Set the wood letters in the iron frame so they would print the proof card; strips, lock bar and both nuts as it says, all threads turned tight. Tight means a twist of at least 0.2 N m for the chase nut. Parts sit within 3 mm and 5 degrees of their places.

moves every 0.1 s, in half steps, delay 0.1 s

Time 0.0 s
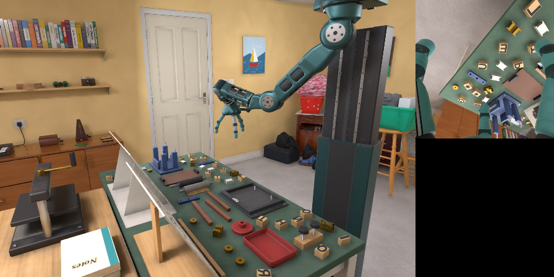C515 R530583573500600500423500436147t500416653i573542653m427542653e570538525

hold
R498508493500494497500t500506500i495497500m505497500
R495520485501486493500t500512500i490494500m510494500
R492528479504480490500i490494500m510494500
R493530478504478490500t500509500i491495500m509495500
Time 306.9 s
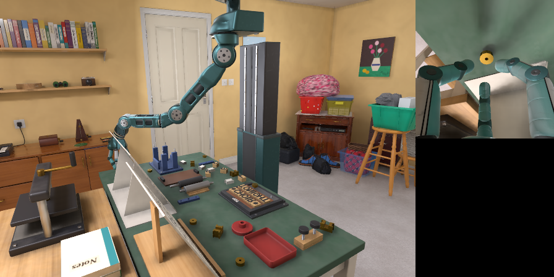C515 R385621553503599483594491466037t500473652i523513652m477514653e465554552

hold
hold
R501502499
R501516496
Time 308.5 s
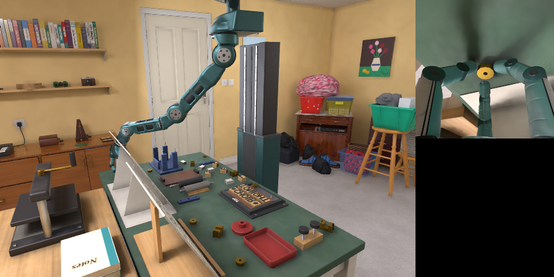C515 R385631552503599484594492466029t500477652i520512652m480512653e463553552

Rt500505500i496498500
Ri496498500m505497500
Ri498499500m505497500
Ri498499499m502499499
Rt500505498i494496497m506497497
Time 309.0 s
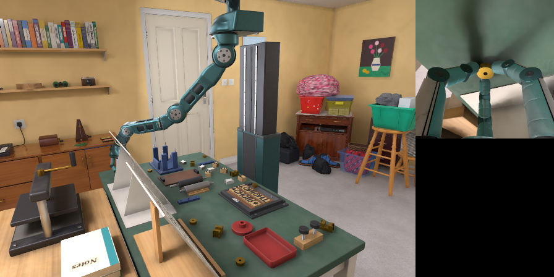C515 R385631552502599484594492466022t500481653i518510653m484509653e463553552

Rt500507497i491495496m508496495
Ri492495496
hold
hold
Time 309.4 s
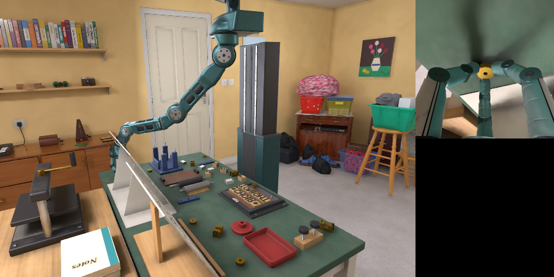C515 R385631552503599484594492466020t500482652i517510652m485509652e463553552

R500476500
R499450499
R485438492500494494500
R472436480499488486500t500507497i491494496m508496496
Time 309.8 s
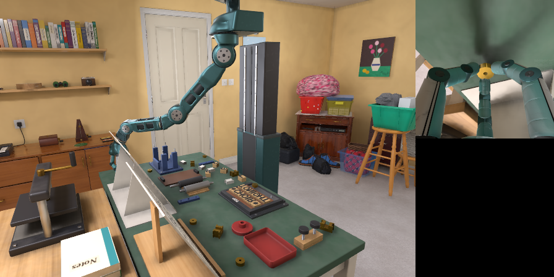C515 R385626552502599484594492466020t500482652i517510652m485509652e465554552

R460418467499484480500i490494495m509495496
R458402454500480479500t500508496i489493494m510495495
R460392443503476484500
R466392435506476490500
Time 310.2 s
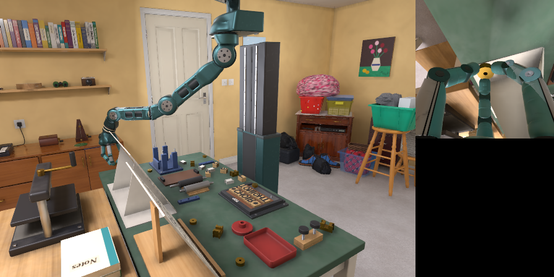C515 R377606544518597485595479479019t500483652i517510652m485509652e448534548

R479398425511476494500i489493495
R489406416514476494500i489493495
R509420406518476492500
R525426399518476492500
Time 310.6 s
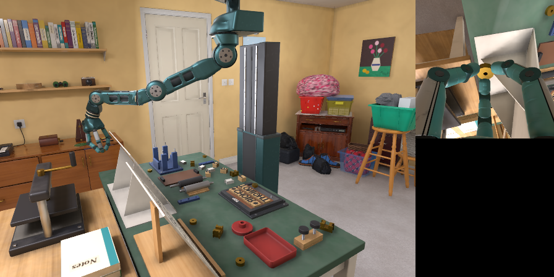C515 R373585528525597497597475494019t500483652i517510652m485509652e441519536

R541434400518480492500
R549434402517482493500
R561440404515484492500
R572448406515484489500
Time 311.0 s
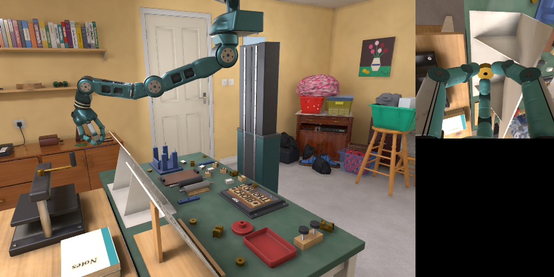C515 R382571508529595514595470505019t500483652i517510652m485509652e445519520

R580458407516484488500
R584466409516484488500
R587470411515484489500
R590472414514484491500
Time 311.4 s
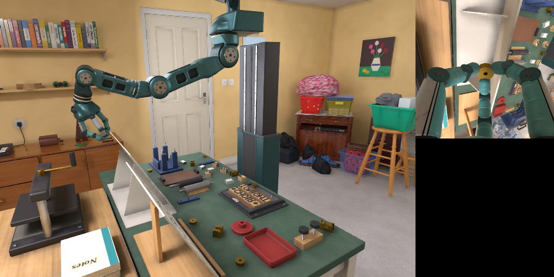C515 R397563491533591527592463511019t500483652i517510652m485509652e450519509

R597480418514484494500
R602488422512482495500
R605498424510480495500
R605504424508478497500
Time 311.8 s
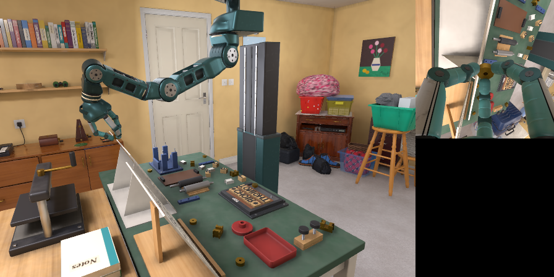C515 R417559473533586539589458518019t500483652i517510652m485509652e461521496

R605516427507476498500i489492494m510495495
R605526433504476501500
R606538441503474500500
R608546451501472499500
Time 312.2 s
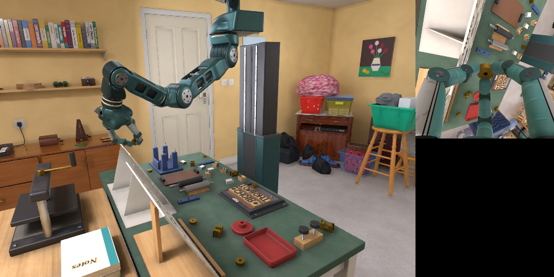C515 R439562458526584549584456531019t500483652i517510652m485509652e475527486

R610556464499472499500i489492494m510495495
R609562479496474499500i489492494m510495495
R610564493491474498500i489492494m510495495
R609564503488474495500i489492494m510495495
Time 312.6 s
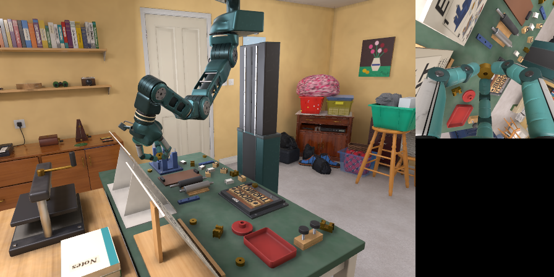C515 R464575450514584552575457550019t500483652i517510652m485509652e496543487

R609562516488474492500i489492494m510495495
R609558525488474492500i489492494m510495495
R611556532487474491500i489492494m510495495
R611554534485474492500i489492494m510495495
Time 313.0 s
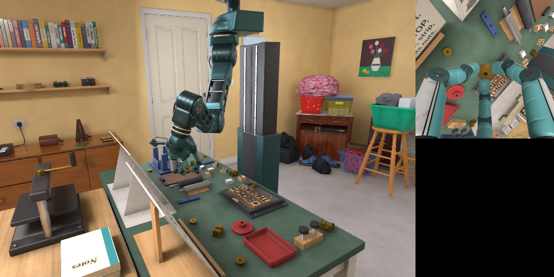C515 R488588453508588546561459568019t500483652i517510652m485509652e510558499

R610554536485476492500i489492494m510495495
R608552537484478491500i489492494m510495495
R610552539482478490500i489492494m510495495
R610550542480476490500i489492494m510495495
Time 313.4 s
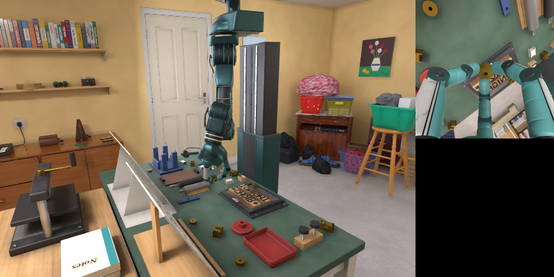C515 R511599460505593537546465582019t500483652i517510652m485509652e520568516

R607550545481476488500i489492494m510495495
R608550547481476488500i489492494m510495495
R608550547481474488500i489492494m510495495
R609548546479472487500i489492494m510495495
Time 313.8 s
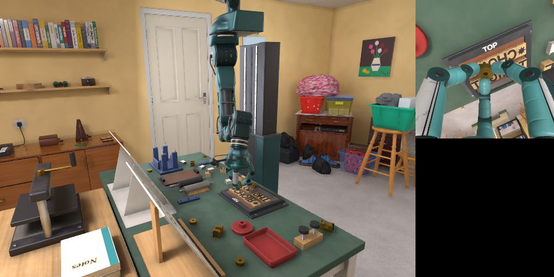C515 R531609468506597526530474592019t500483652i517510652m485509652e523572530

R608546547481472486500i489492494m510495495
R603546546481474486500i489492494m510495495
R586538539482478487500i489492494m510495495
R564528530488482489500i489492494m510495495
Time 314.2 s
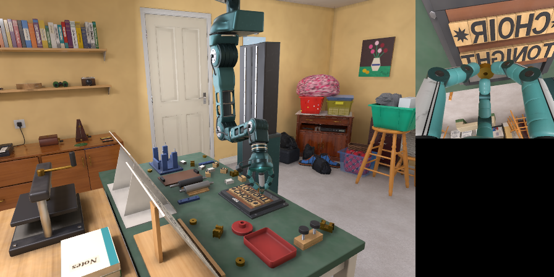C515 R557620479511599512507488599019t500483652i517510652m485509652e521574548

R536516516494490492500i489492494m510495495
Ri489492494m510495496
Ri489492494m510495496
Ri489491494m510496496
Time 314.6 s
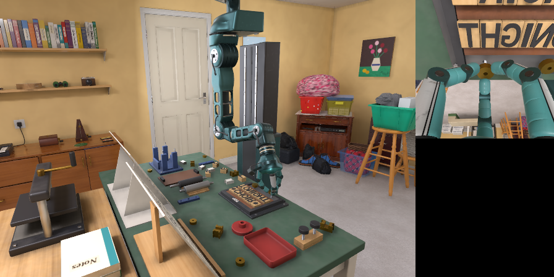C515 R563623482514599508500492600019t500483652i517510652m485509652e520574550

R500500500i489491494m510495495
R503504500499500501500i489491494m510495495
R504508498500500503500i489491494m510495495
R503508497i489491494m510496495
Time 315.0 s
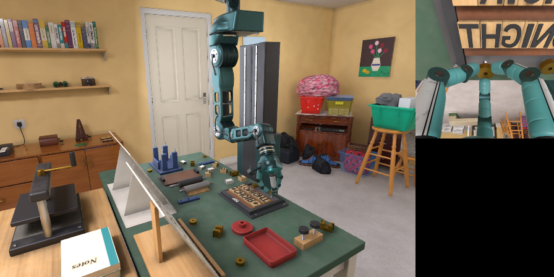C515 R563623482514599508500492600019t500483652i517510652m485509652e520574549

Ri489491494m510496495
R500502500i489491494m510496495
R500504500i489492494m510496495
Ri489491494m510496495
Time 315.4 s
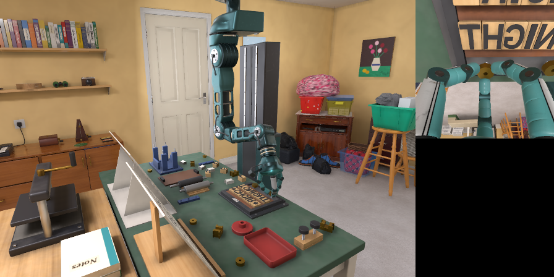C515 R564624481514599508500492600019t500483652i517510652m485509652e520574549

R499504501i489491494m510496495
Ri490491494m510496495
Ri490491494m509496496
Ri490491494m509496496
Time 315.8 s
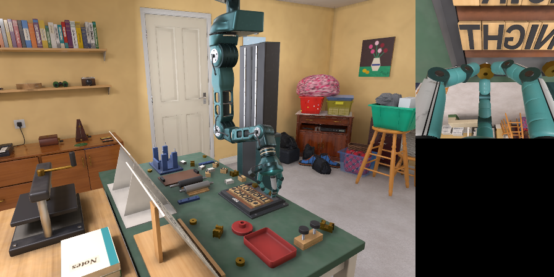C515 R564624481514599508500492600019t500483652i517510652m485509652e520574549

R499504501i490491494m510496496
Ri490492495m510496496
Ri490492495m510496496
R497502503i490492494m510496495
Ri490491494m510496495
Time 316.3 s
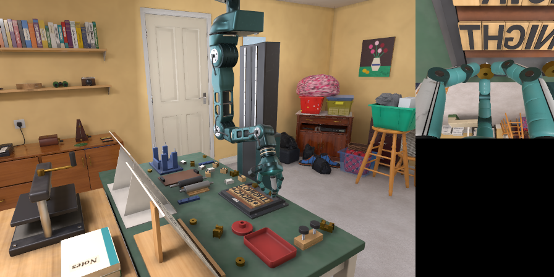C515 R564624481514599508500492600019t500483652i517510652m485509652e520574549

R497502500i490491494m510496495
Ri490491495m509496496
R501500496i490491495m509496496
Ri490491494m510496496
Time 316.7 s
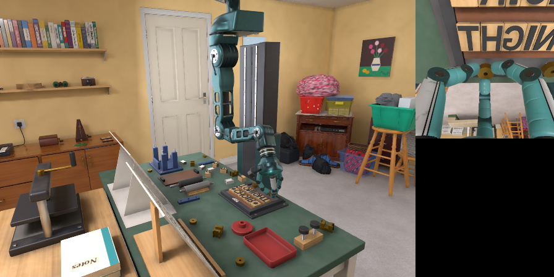C515 R563625482514599509500491600019t500483652i517510652m485509652e520574549

R503500497t501507497i489491494m509496496
R504498498t501507497i489491494m509496496
R503498500t501507497i489491494m510496495
Rt501507497i489491494m510496495
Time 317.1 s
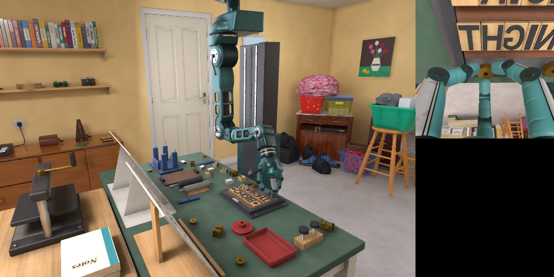C515 R564625482513599509500491600019t500483652i517510652m485509652e520574549

R501500501t501507497i489491494m509496496
R499500501t501507497i489491494m509496496
Rt501507497i489491494m508497497
Rt501503499i495495497m500499500
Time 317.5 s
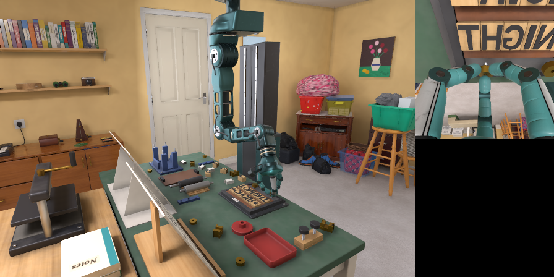C515 R563625482513599508500492600011t500485651i514508650m490506650e520574549

R501502499i497496498m499500501
R503504497i497496498
Ri497496498m499500500
Ri497495498
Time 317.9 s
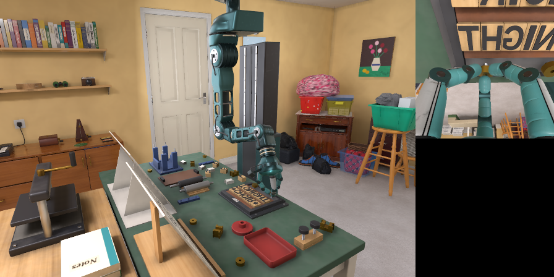C515 R563624481514599508500492600011t500485651i514508651m490506650e520574549

Rt501501500i496495498
Ri496495498
Ri497496498m500499500
Ri497496498
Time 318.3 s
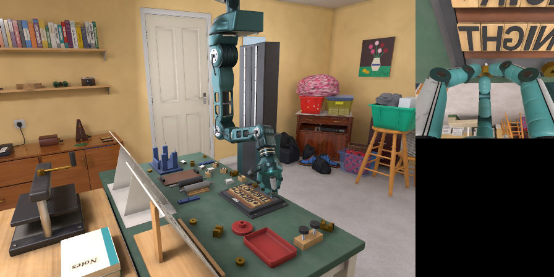C515 R563625481514599508500492600011t500485651i514508651m490506649e520574549

R501502501i497496498
R500502503i497496498
R500502503i497496499
R499502501t500503499i497496499m501499500
R499502499i497496499m501499500
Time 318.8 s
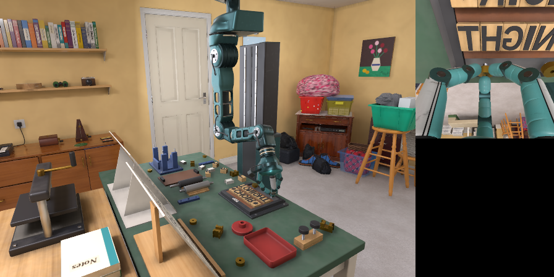C515 R563624482514599508500492600011t500485651i514508650m490506649e520574549

R500502497i497496499m501498500
R501502496i497496498m502498499
Ri497496498m502498499
R504502496i497496498m502498499
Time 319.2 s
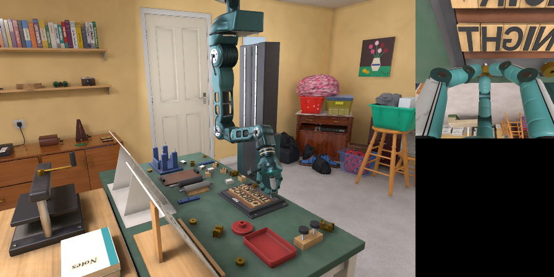C515 R563624481514599508500492600011t500486651i513508651m489506650e520574549

Ri497496498m502498499
R505502497i497496498m502498499
R506504500i496496498m502498499
R506504502i496495498
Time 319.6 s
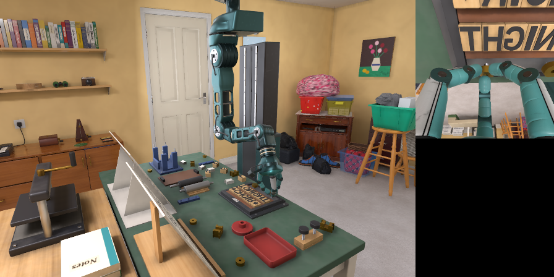C515 R563624481513599508500491600010t500486651i514508651m490506650e520574548

Ri496495498m501499499
R504504504i496495498m501499499
Rt501501499i496495498
R503502505i496495498
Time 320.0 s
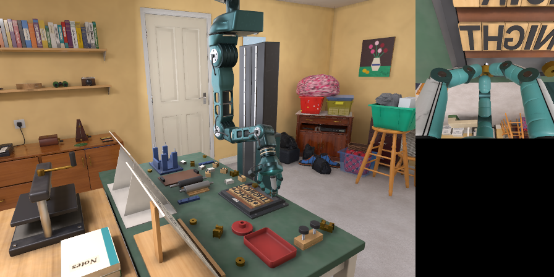C515 R563624481513599508500492600010t500486651i514508651m491505649e520574549

R500502506i496495498
Rt500503499i495496497
R500504503500500500500i497496498m499500501
R501504501i497496498
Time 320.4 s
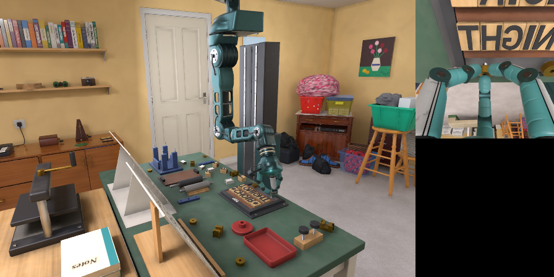C515 R563624482513599508500492600009t500486651i513508651m491505649e520574549

R503504500i497496499
Rt500502499i497496498
R503506500i497496499m501499500
Ri497496498
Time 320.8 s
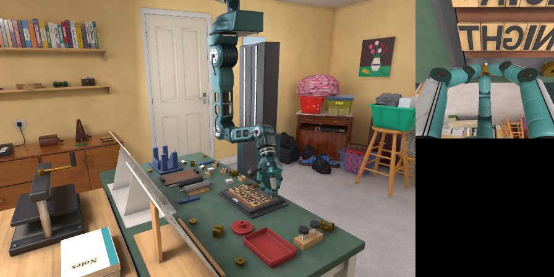C515 R563624481513599508500492600010t500486651i513508651m491505649e520574549

Ri497496498
Ri497496498
Ri497496498m502499499
Rt500501500i497496499
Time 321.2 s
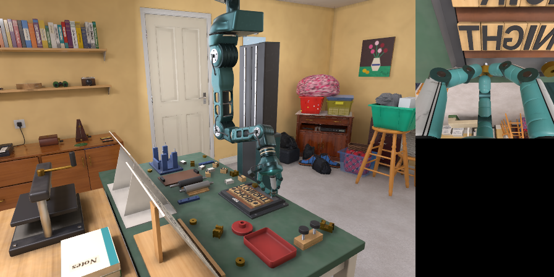C515 R563624481513599508500492600010t500486651i514508651m491505649e520574549

R500506500i497496499
R497506497i497496499
R494506498i497496499
R494506498t500502499i496498498m501499500
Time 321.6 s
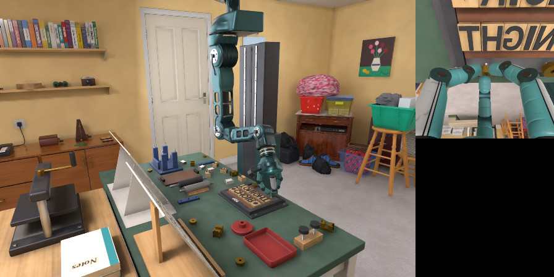C515 R563624481514599508500492600010t500486651i513508651m490506649e520574549

R493506496
R493506496
R491506495
R491508495
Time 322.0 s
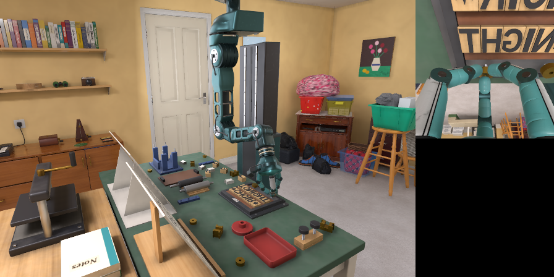C515 R562624481514599508500492600009t500487650i512507650m488507650e520574549

R491508495
Rt500502500i498499499m503498499
R497500500t500503499i497498499m503498499
Rt500503499i496498498m504498498
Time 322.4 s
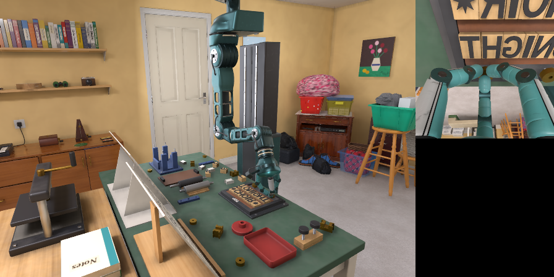C515 R561625480513599508500492600005t500488650i510506649m491505649e520574549

Rt500504499i495497498m505497498
Rt500503499
Rt500495503i505503504m494504504
hold
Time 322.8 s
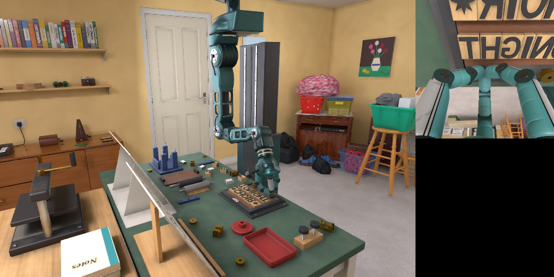C515 R561625480513599508500492600000t500491650i508505649m494504649e520574550

Rt500491502i508505503m490506503
R499496501t500488501i510506501m484509503
R501494501499500501500t500488500i510506500m482511502
R507492504495500509500m488507501
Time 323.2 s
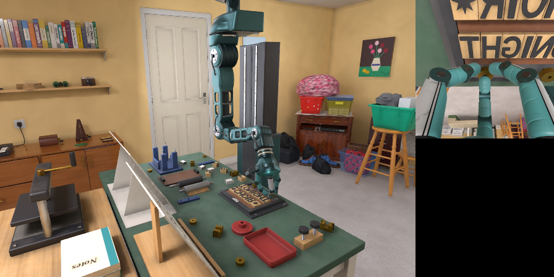C515 R561624480513599508500492600023t500479652i517510652m482510652e520574550

R513494506491500516500m497502500
R515496508488500519500m502499500
R513500506491500516500
R507500504495500509500
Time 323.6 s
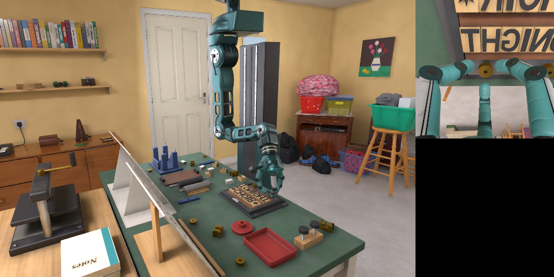C515 R563623481502600501501499600037t500474652i523513652m476514653e520574549

hold
hold
R500502500
Rt500501500i499499500m501499500
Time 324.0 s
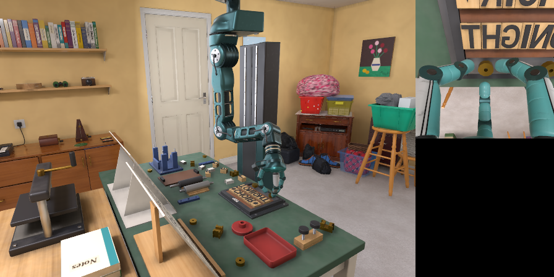C515 R563623482500600500501500600036t500473652i523513652m477513652e520574548

R500506500504500493500
R497512500509500484500t500504499i494497498m506497498
R496514499509500484500t500503500i498499500m502499500
R497512500t500502499i497498499m503498499
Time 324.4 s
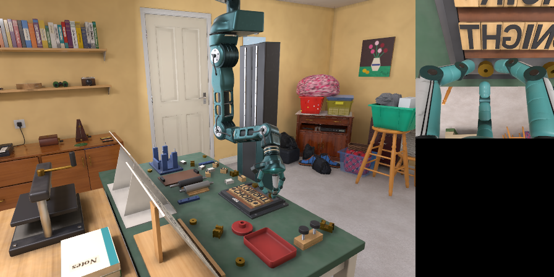C515 R563625482507600504501496600030t500476652i520512652m480512652e520574549

R500508500t500499501i501501501m499501501
Rt500499501
Rt500500501
R500500500i500500501m501500500
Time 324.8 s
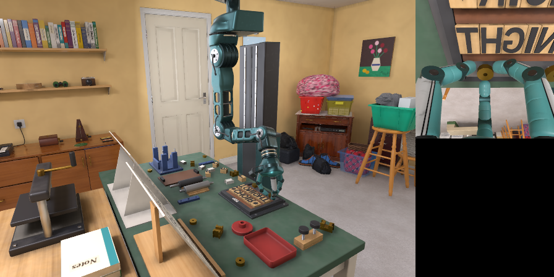C515 R563627482509599505500495600030t500476653i520512652m480512652e520574549

Rt500506500i496498500m504498500
hold
Rt500506500i495497500m504498500
Rt500506500i495497500m504497500
